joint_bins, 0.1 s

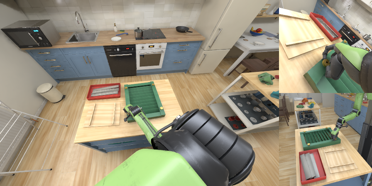R joints -4 3 95 -54 5, 466 -177 53, 0 0 -100, 100 -6 0, 3, tips 6 34 106, 29 60 108, 7 44 72, -10 41 64. Torso joints 920. Base. Head -35 52. Camera 112 -43 818, 51 -35 -79, -57 -82 0

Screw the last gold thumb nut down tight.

128 128 128 128 128 0 129 127 128 128 129 127 128 128 128 128 128 128 128 128 128 128 128 128
